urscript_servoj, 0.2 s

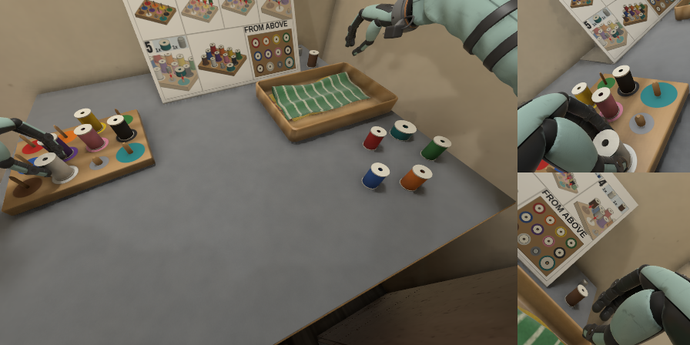R joints 110 55 -61 48 106 -52 5, 850 -234 108, 34 14 -93, 85 38 37, 14, tips 13 26 104, 17 53 105, 4 53 105. L joints 110 123 -81 125 117 -53 50, 518 351 57, 1 -32 -95, -100 -2 0, 23, tips 13 -21 105, 18 -56 105, 3 -57 106. Torso joints 52. Base. Head 0 28. Camera 305 1 313, 60 0 -80, 0 -100 0
servoj([1.9166, 0.9686, -1.0571, 0.8423, 1.8493, -0.9100, 0.0800]) # right
rq_move(210) # right
set_thumb([0.013, 0.026, 0.104]) # right
set_index([0.017, 0.053, 0.105]) # right
set_middle([0.004, 0.053, 0.105]) # right
servoj([1.9124, 2.1385, -1.4154, 2.1783, 2.0413, -0.9199, 0.8793]) # left
rq_move(181) # left
set_thumb([0.013, -0.021, 0.105]) # left
set_index([0.018, -0.056, 0.105]) # left
set_middle([0.003, -0.057, 0.106]) # left
set_torso([0.052])
set_base([0.000, 0.000, 0.0000])
set_head([-0.0003, 0.4888])

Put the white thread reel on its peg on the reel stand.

servoj([1.9170, 0.9671, -1.0571, 0.8401, 1.8494, -0.9102, 0.0791]) # right
servoj([1.9071, 2.1382, -1.4218, 2.1781, 2.0352, -0.9083, 0.8731]) # left
rq_move(228) # left
set_thumb([0.013, -0.030, 0.103]) # left
set_index([0.017, -0.050, 0.104]) # left
set_middle([0.003, -0.053, 0.104]) # left
